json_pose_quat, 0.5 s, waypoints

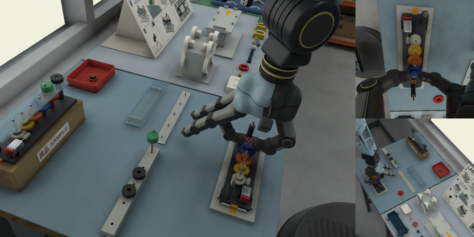R 535 118 53, 4 0 -100, 100 -6 4, 14, tips 0 -20 158, 30 124 157, 0 17 161, -30 122 159. Camera 595 589 502, 15 -74 -66, -96 -26 8
{"arm": {"position": [0.535, 0.118, 0.053], "rotation": [0.015, 0.729, 0.684, 0.016], "gripper": 0.014, "thumb": [0.000, -0.020, 0.158], "index": [0.030, 0.124, 0.157], "middle": [0.000, 0.017, 0.161], "ring": [-0.030, 0.122, 0.159]}}

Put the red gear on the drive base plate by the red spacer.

{"arm": {"position": [0.555, 0.087, 0.080], "rotation": [0.015, 0.729, 0.684, 0.014], "middle": [0.000, 0.018, 0.161], "ring": [-0.030, 0.126, 0.156]}}
